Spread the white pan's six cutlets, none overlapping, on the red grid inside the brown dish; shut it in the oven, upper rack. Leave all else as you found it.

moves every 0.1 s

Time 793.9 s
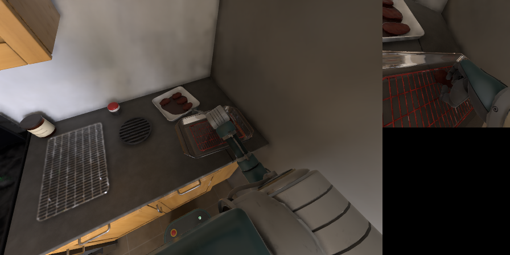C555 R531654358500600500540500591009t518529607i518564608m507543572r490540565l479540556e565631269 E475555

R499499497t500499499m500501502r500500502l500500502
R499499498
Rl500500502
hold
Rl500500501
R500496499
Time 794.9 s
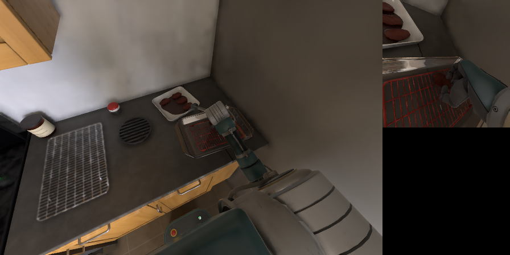C555 R530649359500600500540500591010t518530606i518565608m507544574r490540566l479539559e563630273 E475555

R460483527
R453488531500497499500
R450493532501491499500
R450497532502482498500
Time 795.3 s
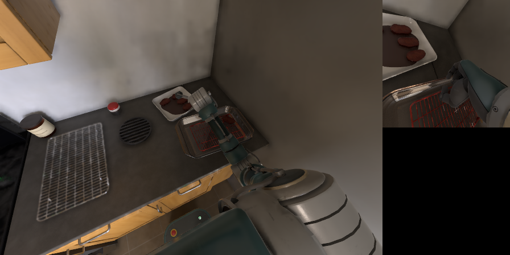C555 R511642373501600500536500593010t518530606i518565608m507544574r490540566l479539560e549628288 E475555

R450502532502473497500
R449506533503467496500
R449508533503464496500
R449508532503463496500
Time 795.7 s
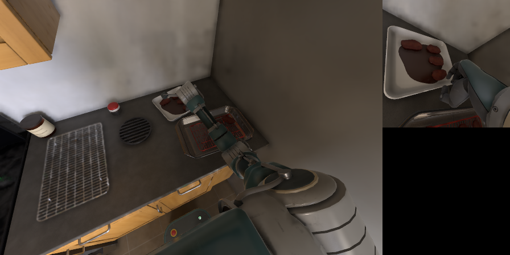C555 R493644385505600504500496600010t518530606i518565608m507544574r490540566l479539560e542622299 E475555

R449508532503463497500
R449508532503463497500
R451508531503464497500
R457507527503469497500
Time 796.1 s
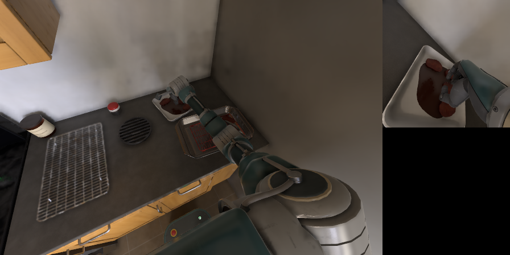C555 R470647400508599511446495584010t518530606i518565608m507544574r490540566l479539560e532612311 E475555

R469505519502477498500
R482502510502486499500
R493500503
R498500499501498501500
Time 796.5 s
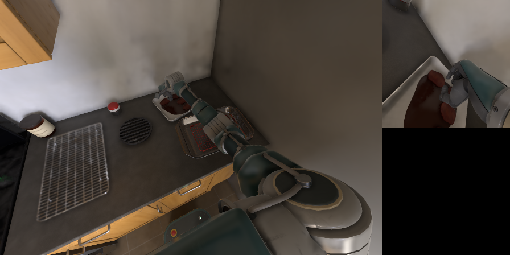C555 R462649406508599515428495569010t518530606i518565608m507544574r490540566l479539560e525604316 E475555

hold
hold
hold
R498507498499500501500
